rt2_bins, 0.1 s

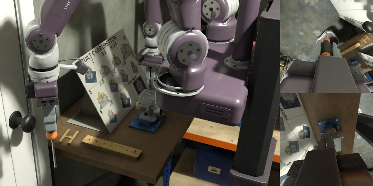R 296 -231 154, -1 1 -100, -100 0 1, 8. L 321 390 322, -1 0 -100, 61 -79 0, 32. Base. Camera -191 1050 852, 34 -81 -48, -92 -40 3

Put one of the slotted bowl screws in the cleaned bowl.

0 128 128 128 128 128 128 239 128 128 128 128 128 128 192 128 128 128
